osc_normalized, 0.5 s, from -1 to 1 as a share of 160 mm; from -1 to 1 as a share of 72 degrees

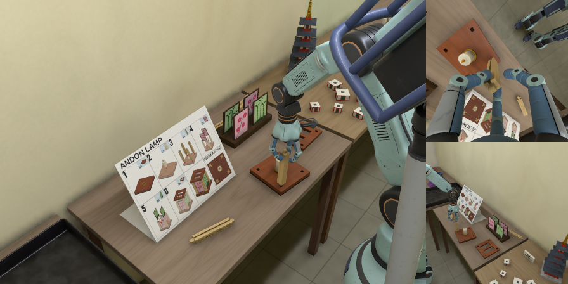R 407 -142 173, -8 -2 -100, -33 94 1, 25, tips 0 -20 147, 20 11 147, -16 10 146. Base. Camera -118 803 1104, 52 -57 -63, -75 -66 -2

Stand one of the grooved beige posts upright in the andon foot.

[0.006, 0.003, -0.060, 0.000, 0.000, 0.000, 0.86, 0.000, 0.000, 0.000, 0.000, 0.000, 0.000, 0.000, 0.000, 0.000, 0.000, 0.000, 0.000]
